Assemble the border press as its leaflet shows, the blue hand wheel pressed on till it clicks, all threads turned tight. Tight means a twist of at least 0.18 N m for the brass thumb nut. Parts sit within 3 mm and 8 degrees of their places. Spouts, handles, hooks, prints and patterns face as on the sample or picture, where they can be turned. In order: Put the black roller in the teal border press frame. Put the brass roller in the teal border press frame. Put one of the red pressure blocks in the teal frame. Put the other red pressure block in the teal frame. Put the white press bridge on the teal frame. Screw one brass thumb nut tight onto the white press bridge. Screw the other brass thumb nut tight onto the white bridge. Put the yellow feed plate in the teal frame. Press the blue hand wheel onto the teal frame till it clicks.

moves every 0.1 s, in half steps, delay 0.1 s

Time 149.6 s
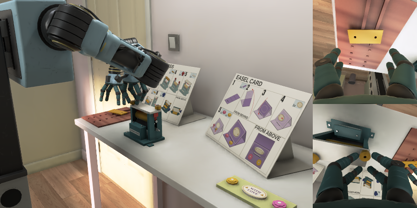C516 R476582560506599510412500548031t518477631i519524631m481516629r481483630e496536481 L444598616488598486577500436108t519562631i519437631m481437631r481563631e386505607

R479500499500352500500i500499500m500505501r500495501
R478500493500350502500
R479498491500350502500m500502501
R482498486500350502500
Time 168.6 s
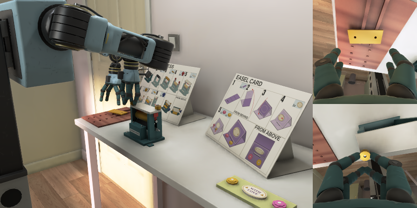C516 R470582555488599497524500403017t519484630i519517631m481505627r481495627e500528483 L444598616488598486577500436108t519562631i519437631m481437631r481563631e386505607

R504496516500650500500
R508498515500648500500
R509498512500636498500
R510498508500620498500i500456468m500469476
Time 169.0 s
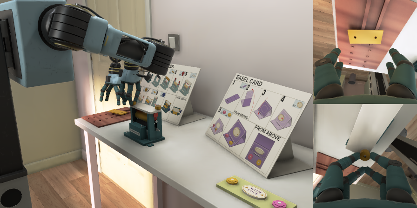C516 R470582558489599506451500413017t519484630i519517631m481505627r481495627e500530482 L444598616488598486577500436108t519562631i519437631m481437631r481563631e386505607

R509496504500598498500
R509496502500582500500
R508496500502572500500e492514502
R508496498501570498500
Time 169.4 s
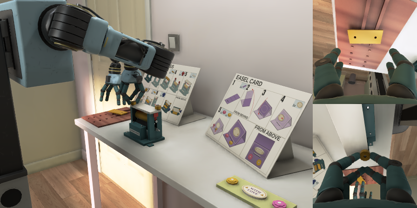C516 R472582560495599511407499462017t519484630i519517631m481505627r481495627e499532481 L444598616488598486577500436108t519562631i519437631m481437631r481563631e386505607

R508498498500568498500
R510498498500568500500
R509496496500568500500
R509496496500568500500
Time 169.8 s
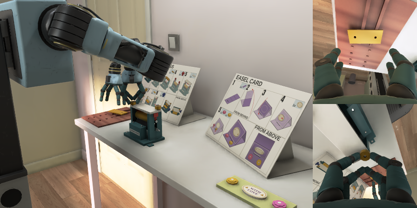C516 R474582561499599512400500496017t519484630i519517631m481505627r481495627e498534481 L444598616488598486577500436108t519562631i519437631m481437631r481563631e386505607

R509496494500568500500
R509496494500568498500
R508496492500568498500
R508498492500568498500
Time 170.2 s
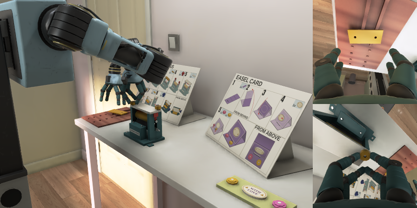C516 R476582560505599511408500539017t519484630i519517631m481505627r481495627e497536481 L444598616488598486577500436108t519562631i519437631m481437631r481563631e386505607

R508498490500568500500
R506496490500564500500
R504496493500546500500
hold
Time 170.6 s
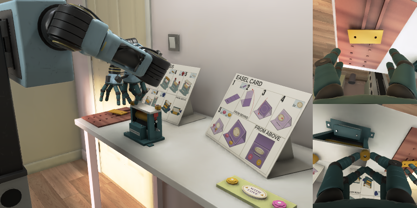C516 R477582559508599509427500568017t519484630i519517631m481505627r481495627e496537481 L444598616488598486577500436108t519562631i519437631m481437631r481563631e386505607

R501496496500510500500
hold
hold
hold
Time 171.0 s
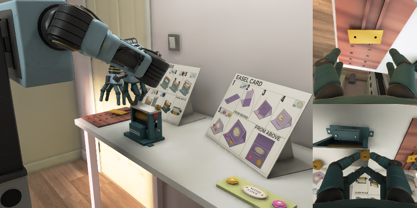C516 R478582559509599508435500576017t519484630i519517631m481505627r481495627e495538482 L444598616488598486577500436108t519562631i519437631m481437631r481563631e386505607

R498498499500488500500t500516494i500474488m500483490r500517490
R496498499500474500500t499500500i500501500m500499500r500499500
R492496502500438500500t500498500i500502500m500502500r500498500
R487498505500404500500t500496500i500504500m500504500r500496500
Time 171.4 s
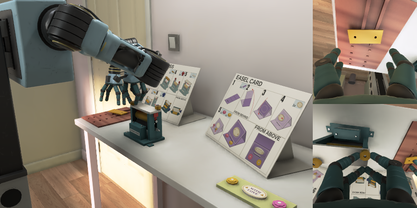C516 R477582559509599509429500570021t519482631i519519631m481506628r481493628e495537482 L444598616488598486577500436108t519562631i519437631m481437631r481563631e386505607

R483498504500376500500t500494500i500505500m500511501r500490501
R482498502500366500500t500493500i500505499m500513502r500488502
R481498499500362500500t500496501i500502500m500512503r500488503
R480498495500362500500t500500501m500508502r500492502
